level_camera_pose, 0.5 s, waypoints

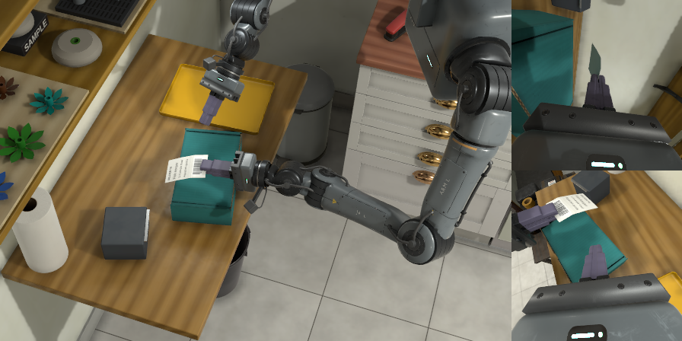R -108 1477 1302, -43 64 -63, -83 0 56, 0. L -101 1480 1155, -96 11 24, -11 -99 1, 0. Base. Camera 1620, 1 79 61, 100 -1 0
R473869575457564437417500556000 L475870539404511524489401501000 B500500500

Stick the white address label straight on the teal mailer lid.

R466875557457565437417500556000 L486880550404513526487401501000
